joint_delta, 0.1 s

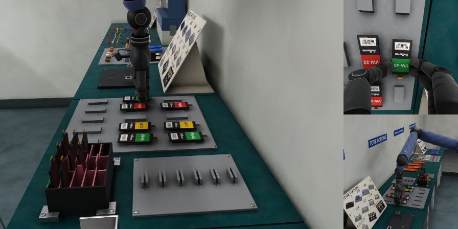R joints 109 10 -118 99 -62 14 99, 738 81 23, 1 3 -100, 20 98 3, 42, tips 0 -32 176, 15 32 178, -15 32 177. Torso joints 592. Camera 535 -1006 416, 25 89 -39, 96 -27 0

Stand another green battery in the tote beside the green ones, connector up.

R513502497504504510502485t500509498i500492499m500492499
